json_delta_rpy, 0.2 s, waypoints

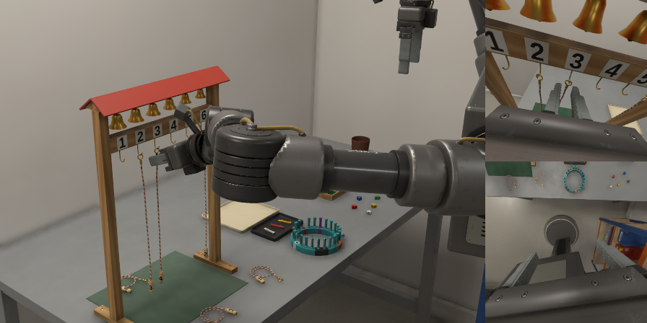R 283 -143 538, 0 0 -100, 0 -100 0, 110. L 734 151 347, 89 -24 -39, -26 -97 0, 20. Base. Camera 49 1229 835, 39 -85 -36, -91 -42 0

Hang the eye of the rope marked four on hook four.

{"right": {"position": {"x": 0.0, "y": -0.2, "z": 0.0}}, "left": {"position": {"x": -0.6, "y": 0.3, "z": 0.4}, "rotation": {"roll": 0.5, "pitch": -0.3, "yaw": -0.5}, "grip": 0.00}, "base": {"forward": -0.2, "left": 0.0, "turn_left": 0.0}}
